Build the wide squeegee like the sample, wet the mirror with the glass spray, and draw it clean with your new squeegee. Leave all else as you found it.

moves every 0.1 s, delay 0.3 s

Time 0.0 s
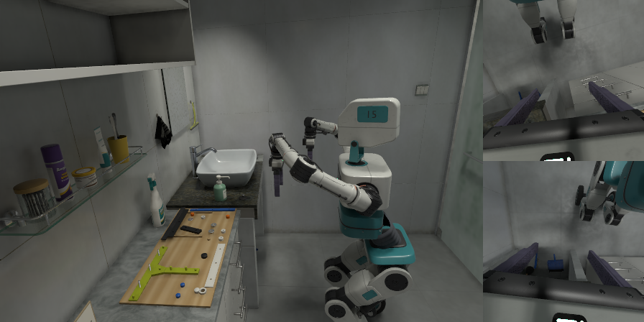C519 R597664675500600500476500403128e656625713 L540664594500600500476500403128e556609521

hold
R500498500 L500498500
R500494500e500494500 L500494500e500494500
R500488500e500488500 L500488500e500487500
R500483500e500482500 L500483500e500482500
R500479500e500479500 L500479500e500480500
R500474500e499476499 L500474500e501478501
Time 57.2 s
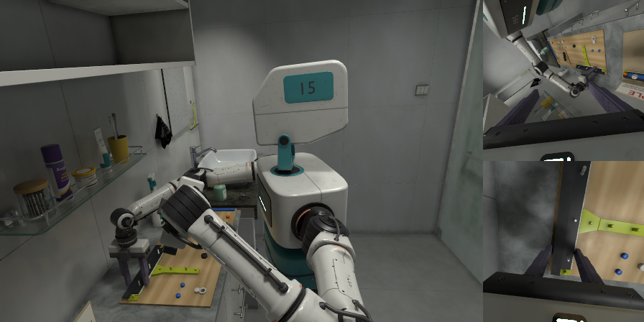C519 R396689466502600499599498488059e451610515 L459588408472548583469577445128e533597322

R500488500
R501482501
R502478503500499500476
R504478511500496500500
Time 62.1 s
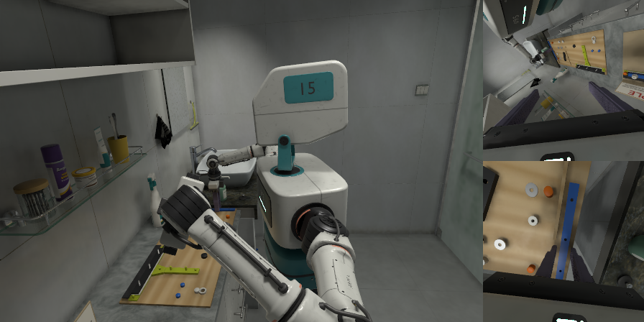C519 R458689599500600500509500600035e532607595 L459588408472548583469577445128e533597322

hold
hold
hold
hold
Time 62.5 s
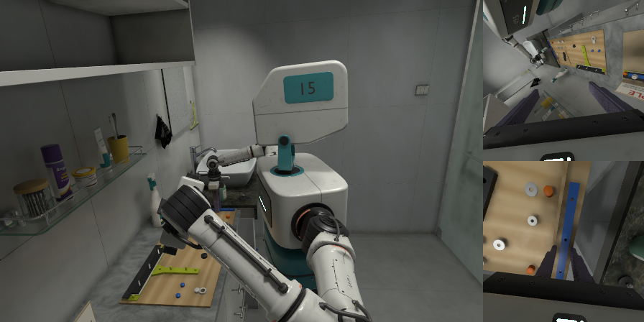C519 R459690599500600500509500600031e532607595 L459588408472548583469577445128e533597322

R500500500500500500491
R500498500
R500495500
R500489500
R500481500
R500472499
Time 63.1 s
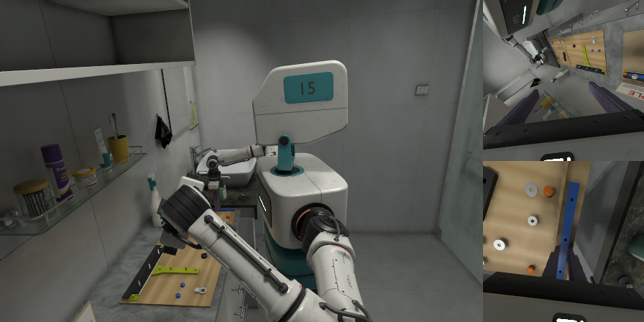C519 R458690599500600500509500600020e532607595 L459588408472548583469577445128e533597322

R499466498e502504499
R497467494500498500500
R494471488500494500500
R489480477500490499500
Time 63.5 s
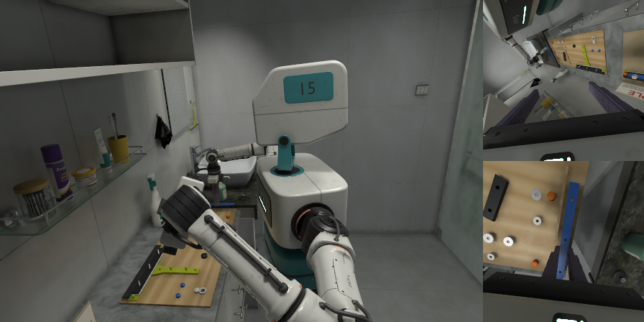C519 R458680599500600500509500600020e533607595 L459588408472548583469577445128e533597322

R483487467500487499500
R479494459500484500500
R477498455500481500500
R476499453499480500500
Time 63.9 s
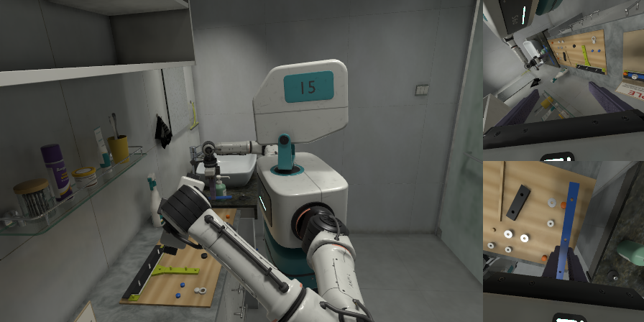C519 R455669591500600500498500600020e531607595 L460588408472548583469577445128e534596322

R475499452499480500500
R476500452499481501500
R476500452500481501500
R476500452500480501500
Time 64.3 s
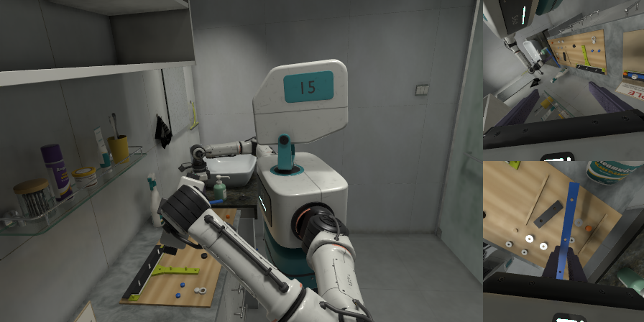C519 R444667572500600500470500595020e517605595 L459588408472548583469577445128e534596322

R476500452500480500500
R476499453499481500500e460493479
R476499453499481500500
R476499453500481501500
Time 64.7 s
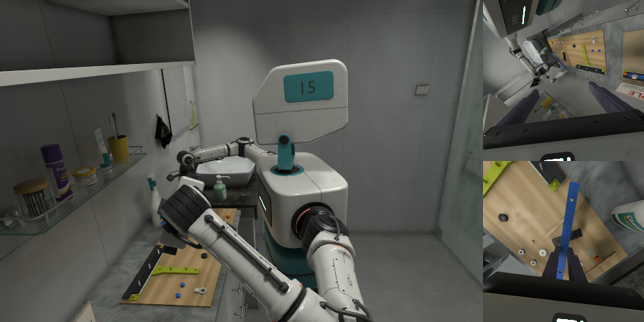C519 R433668551500600500443500582020e500603590 L459588408472548583469577445128e534596322

R476500452500480501500
R475500452499480501500
R475500452499481500500
R476499452500481500500
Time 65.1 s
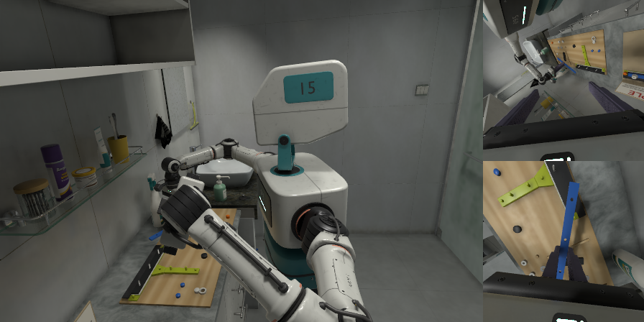C519 R423667530500600500421500562020e482601580 L459588408472548583469577445128e533596322

R477500453500481501500
R478502456499482501500
R480504461499484501500
R484509470500487501500
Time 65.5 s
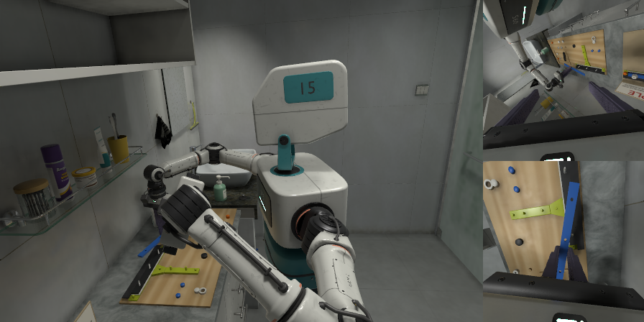C519 R412667509501600500407501536020e466600564 L459588408472548583469577445128e533596322

R489514479500491501500
R494517489500495501500
R497518496
R500515499
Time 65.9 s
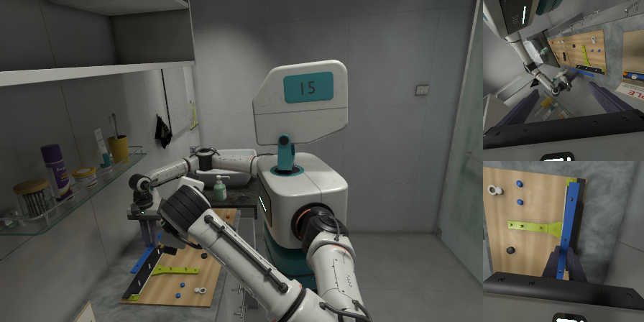C519 R404671494501600500401501514020e457601548 L459588408472548583469577445128e533596322

R500510500
R500505500
hold
R500500500
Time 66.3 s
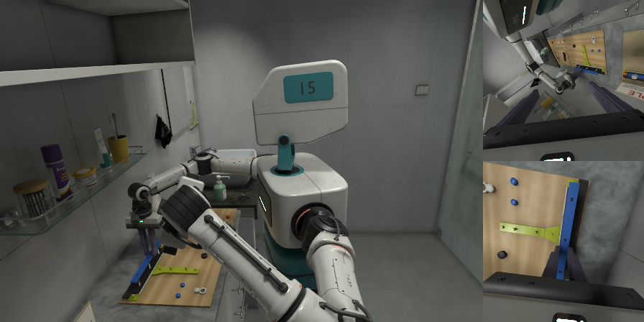C519 R402677492500600500401500512020e456605545 L459588408472548583469577445128e533596322

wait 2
R500501500
R500502500
R500504500
R500505500
R500505500
